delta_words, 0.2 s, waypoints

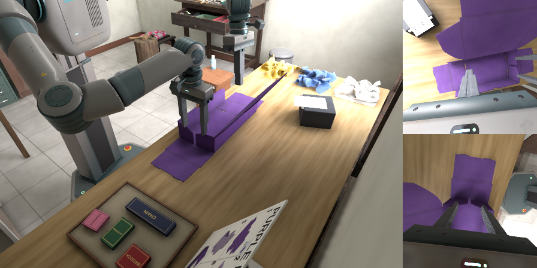R -43 532 687, 0 100 0, -81 0 59, 70. L 122 455 851, 4 98 -20, -63 -14 -77, 0. Base. Camera 617, -2 63 77, 100 4 0

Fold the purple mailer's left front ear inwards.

R down 7 near 1 tipaway 0 open 1 L left 35 down 20 away 68 tipnear 1 ccw 1 tipleft 7 open 1 B500500500
